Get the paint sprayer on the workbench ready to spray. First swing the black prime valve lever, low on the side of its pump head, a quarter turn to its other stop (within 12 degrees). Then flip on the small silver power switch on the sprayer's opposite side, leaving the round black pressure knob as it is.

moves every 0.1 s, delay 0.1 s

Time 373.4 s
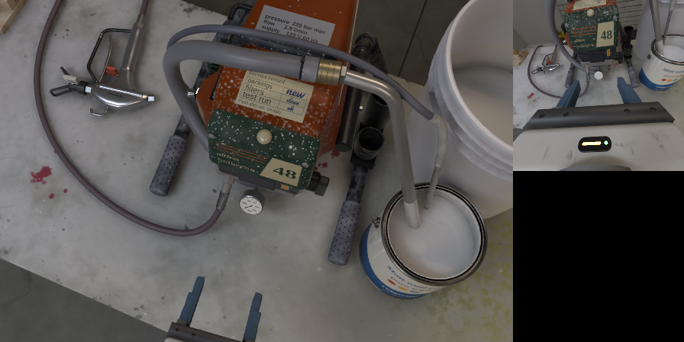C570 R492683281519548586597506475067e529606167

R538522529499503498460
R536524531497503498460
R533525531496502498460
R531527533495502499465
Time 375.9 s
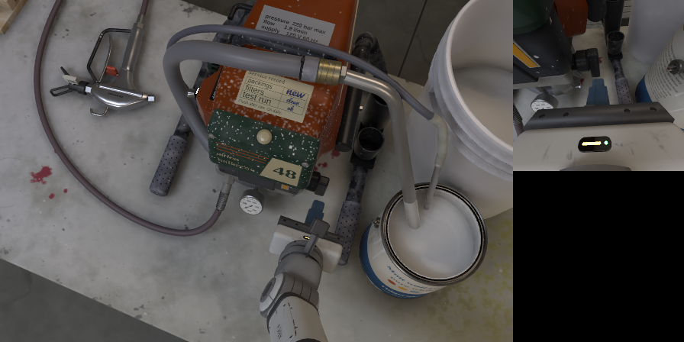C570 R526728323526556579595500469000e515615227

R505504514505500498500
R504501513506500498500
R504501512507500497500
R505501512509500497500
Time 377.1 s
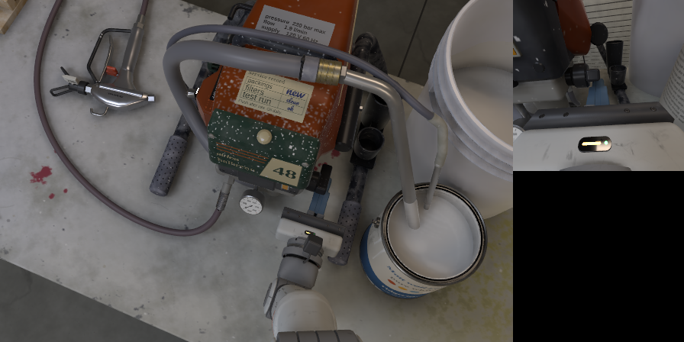C570 R531727335530506595595500470000e514633251

R501488504509500497500
R500490503506500499500
hold
R498495501
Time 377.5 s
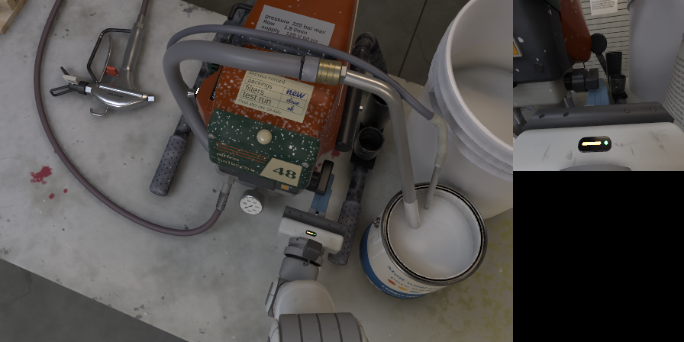C570 R531724336530495595595500470000e515637255

hold
hold
R496503495498500500500
R494509488495500501500
R490514477491500502500
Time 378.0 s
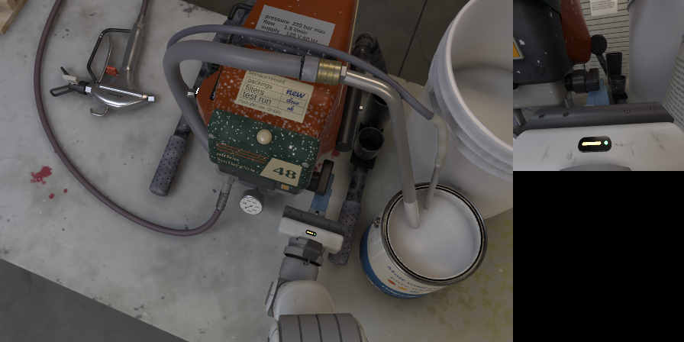C570 R531724336530496595595500470000e515637255

R489513471489500502500
R489502467488500503500
R487492466487501505500
R485482474486501507500
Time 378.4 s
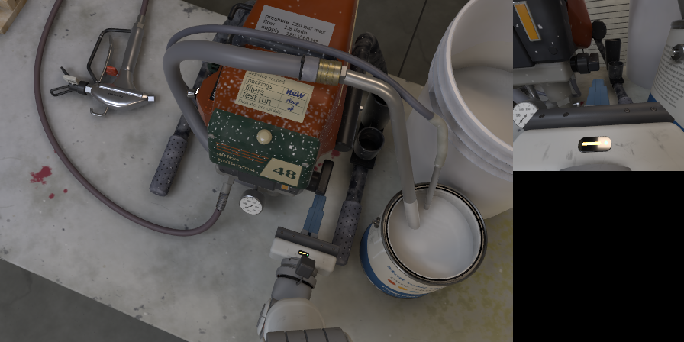C570 R527728325530510595595499470000e512631250

R484478483485501508500
R482478485484500507500
R480483482483499506500
R481490482484501502500
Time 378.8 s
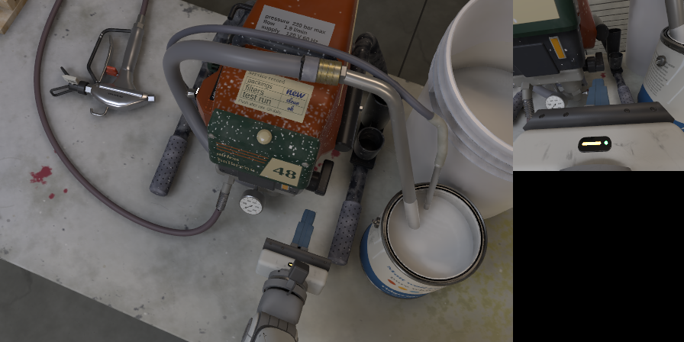C570 R521720316529532590595501469000e510616227

R483496486486503499500
R484496494489505498500
R484493501491506499500
R481489505493507500500
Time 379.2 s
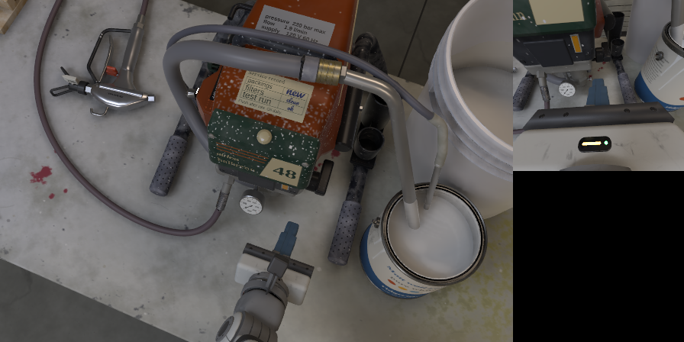C570 R513717310532549581594495466000e509610214

R476487507494506502500
R469484509494505504500
R463480512495503506500
R457476515497501508500
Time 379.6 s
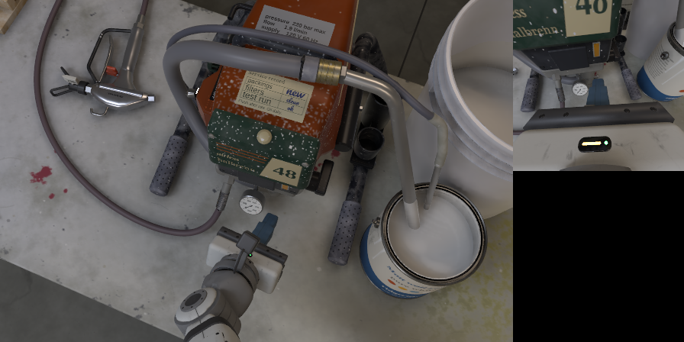C570 R503712313537557574591494459000e505610211

R453473518499500508500
R451474521501501505500
R451479524501502502500
R453487530500504500500
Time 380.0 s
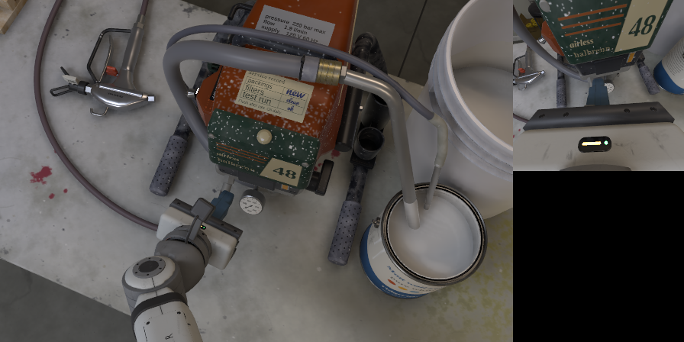C570 R484701319533562572591501458000e501610211

R457492536499506499500
R465495543499506499500
R473496548499504499500
R484497550500503500500
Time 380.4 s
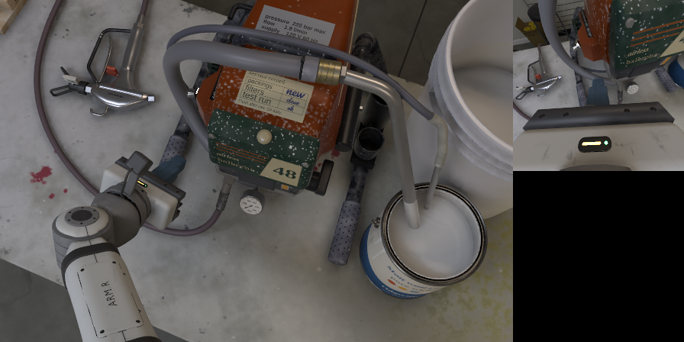C570 R466697334538562568587500451000e489618224

R491499549501502500500
R498500541501502500500
R502500531
R504499517
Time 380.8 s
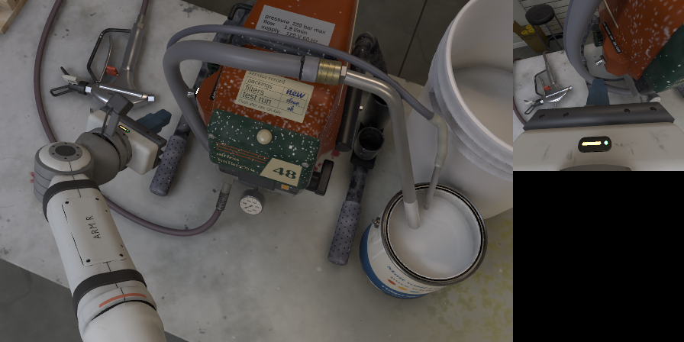C570 R460697353541562566585500448000e483630239

R503499507
hold
hold
hold
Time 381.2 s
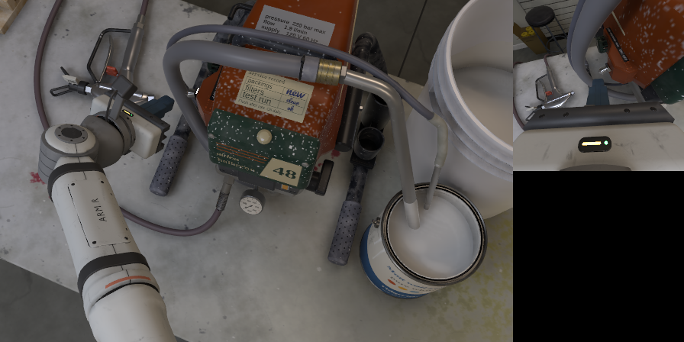C570 R461696357541562567585500447000e482633242

R502508505501500500500
R505516510502500500500
R508523513
R510524511500501500500
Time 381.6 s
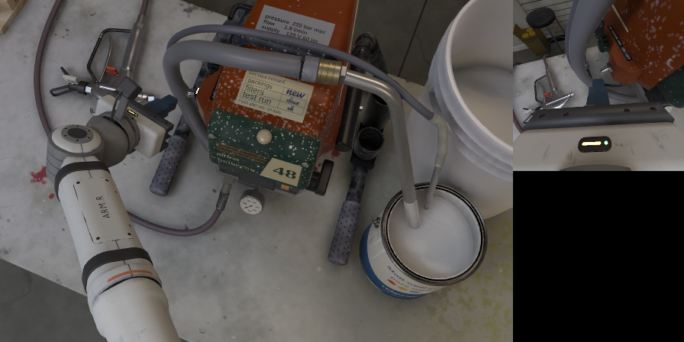C570 R462701360541561568585501447000e482634243

R511523510499501500500
R510520510499500500500
R509511510
R507502510
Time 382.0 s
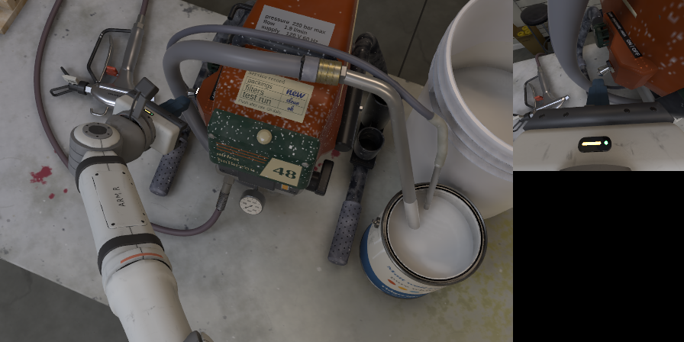C570 R466710365542562567585500447000e482639248

R504495507
R501491503
R500488500
R501488499
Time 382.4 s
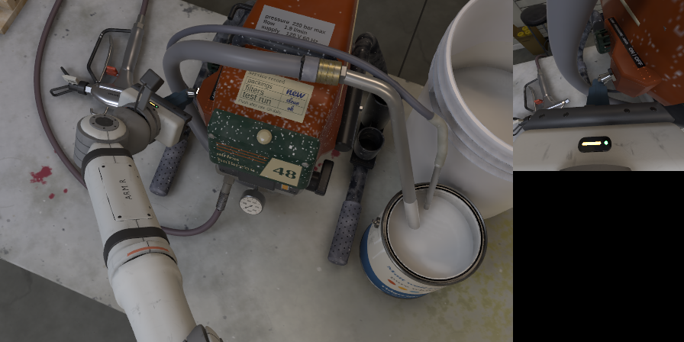C570 R468708367542562567585500447000e483640250

R503490499
hold
hold
hold
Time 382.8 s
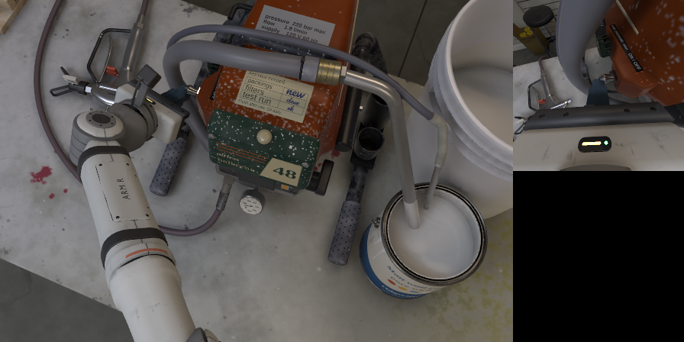C570 R467706367541562567585500448000e483639249

R500495493
R495490487
R488482482
R483478482500500500540
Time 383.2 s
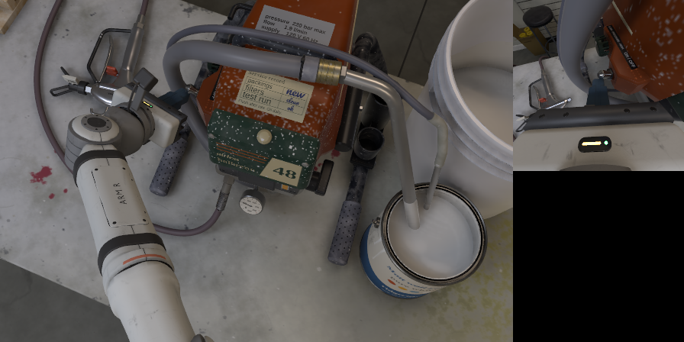C570 R466703364542562567585500447000e483638247

R482475481500500500540
R483473479501501500540
R483471478501500500540
R483470477500500500540
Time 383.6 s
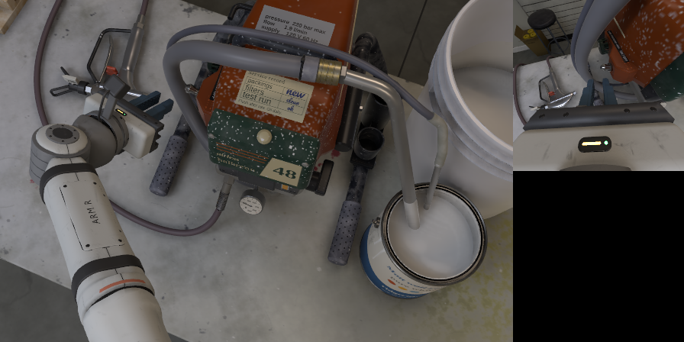C570 R459692356542561567585501447020e482632241

R484469475499500500540
R485471475499500500540
R488477479499500500540
R493484485499500500540
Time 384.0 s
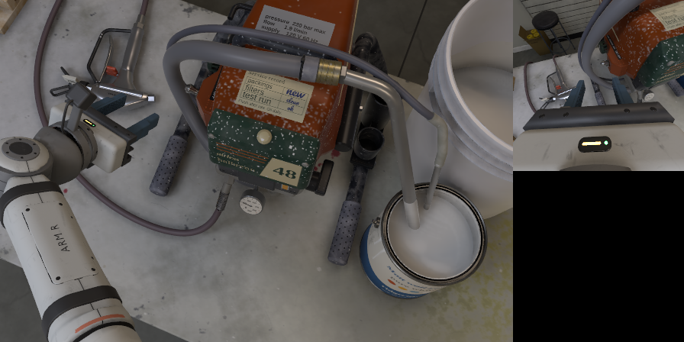C570 R452680346541561567585500447056e481626233

R496492492499500500540
R499496498500500500540
hold
hold
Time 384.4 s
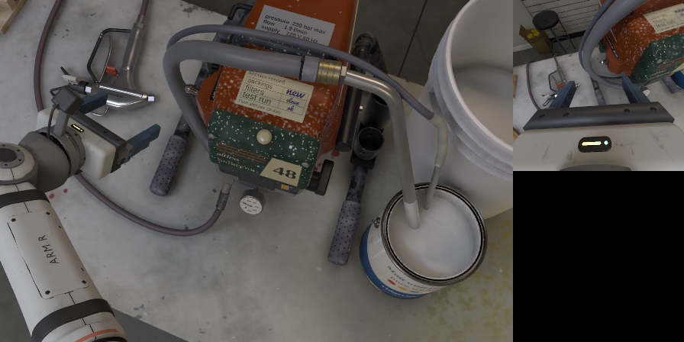C570 R451677343541562567585500447092e481625230

hold
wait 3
R500500499
hold
hold
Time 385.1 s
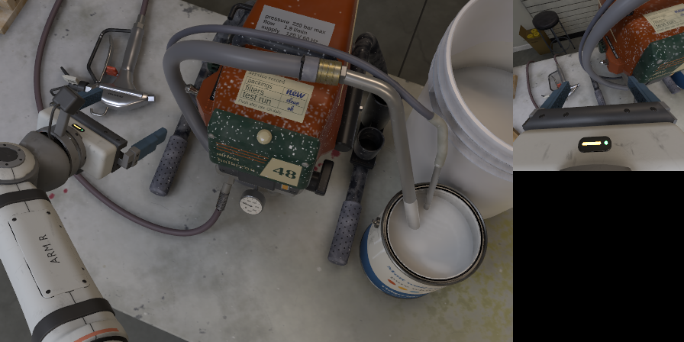C570 R451677343541562567585500447110e482625230

R500500500
hold
hold
hold
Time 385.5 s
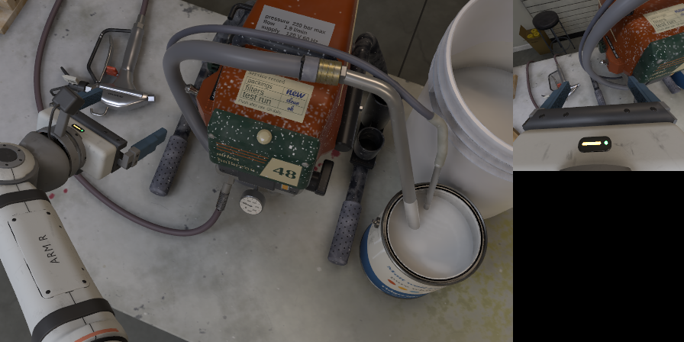C570 R451677343541562567585500447110e481625230

hold
hold
hold
hold
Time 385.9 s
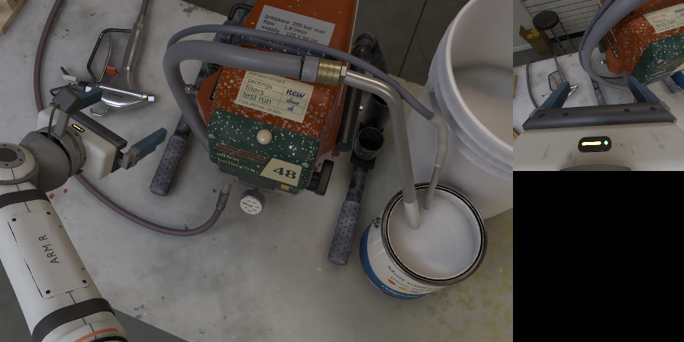C570 R451677343541562567585500447110e481625230

done
